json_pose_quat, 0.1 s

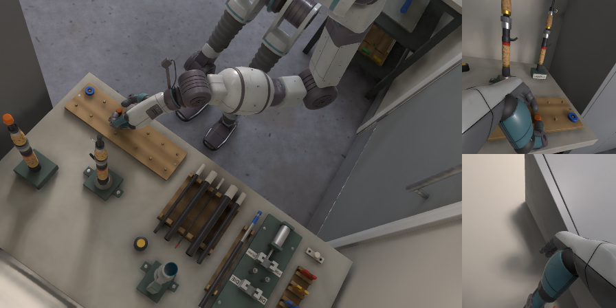R 586 -191 1482, 54 72 -43, 84 -48 25, 119, tips 21 -14 152, 30 130 154, 6 130 155. L 534 -90 765, 14 -66 -73, -98 -18 -3, 13, tips 24 -34 133, 26 -82 135, 8 -55 93. Camera 930 294 1957, -41 -4 -91, -62 74 25
{"right": {"position": [0.586, -0.191, 1.482], "rotation": [0.170, -0.694, -0.481, -0.508], "gripper": 0.119, "thumb": [0.021, -0.014, 0.152], "index": [0.030, 0.130, 0.154], "middle": [0.006, 0.130, 0.155]}, "left": {"position": [0.534, -0.090, 0.765], "rotation": [0.223, 0.712, -0.600, 0.288], "gripper": 0.013, "thumb": [0.024, -0.034, 0.133], "index": [0.026, -0.082, 0.135], "middle": [0.008, -0.055, 0.093]}}

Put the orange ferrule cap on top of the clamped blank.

{"right": {"position": [0.586, -0.191, 1.483]}, "left": {"position": [0.535, -0.092, 0.754], "rotation": [0.223, 0.712, -0.600, 0.289], "gripper": 0.011, "thumb": [0.024, -0.035, 0.133], "index": [0.026, -0.081, 0.135], "middle": [0.008, -0.055, 0.094]}}
